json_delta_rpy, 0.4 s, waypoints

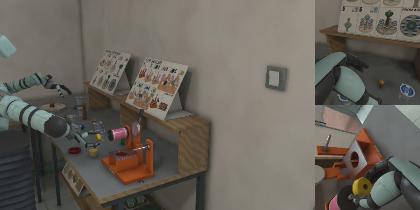R 470 -320 151, 99 -14 8, -2 -61 -79, 31, tips 13 16 104, 18 60 105, 3 59 105. L 490 264 252, 46 -54 -70, -77 -64 0, 76, tips 13 5 104, 18 -83 106, 3 -84 105. Base. Camera -50 -1712 731, 51 82 -27, 85 -53 0

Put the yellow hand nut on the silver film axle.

{"right": {"position": {"x": 5.1, "y": -1.0, "z": -2.7}, "rotation": {"roll": -12.6, "pitch": 6.1, "yaw": 5.8}, "grip": 0.19, "thumb": {"thumb_x": 1.2, "thumb_y": 16.0, "thumb_z": -3.8}, "index": {"index_x": -0.4, "index_y": -10.7, "index_z": -2.8}, "middle": {"middle_x": 0.5, "middle_y": -4.2, "middle_z": -0.7}}, "left": {"position": {"x": -0.2, "y": 0.2, "z": 0.1}, "middle": {"middle_x": 0.0, "middle_y": -0.3, "middle_z": -0.1}}, "base": {"forward": 0.0, "left": 0.2, "turn_left": 0.0}}
